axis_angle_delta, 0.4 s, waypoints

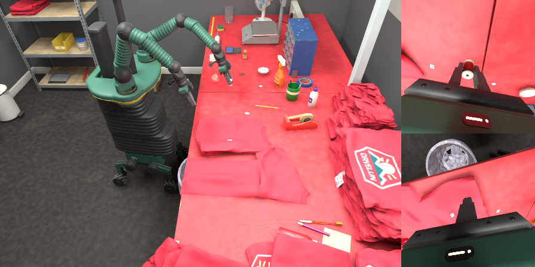R 499 -236 204, 34 3 -94, -9 100 0, 0. L 679 146 126, 37 -5 -93, 11 99 0, 27. Base. Camera 877 -1625 1275, -18 71 -68, 98 19 -5

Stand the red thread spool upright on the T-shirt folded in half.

right position: 0.0 -0.1 0.0; rotation: 0.95 -0.21 0.23 0.1
left position: 0.0 -0.1 0.1; gripper: 0.0
base: -1.6 -11.2 -1.9
